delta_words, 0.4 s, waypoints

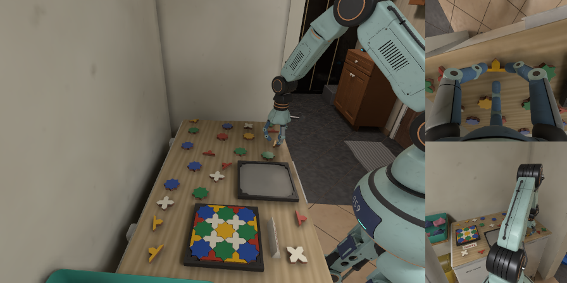R 277 546 904, 0 100 0, -76 0 -65, 37, tips 0 -27 147, 23 13 147, -23 14 147. Base. Camera 591, -1 52 85, 100 1 0

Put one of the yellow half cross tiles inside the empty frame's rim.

R down 17 away 2 tipaway 0 close 15t500508500i494496500m506496500 B500500500
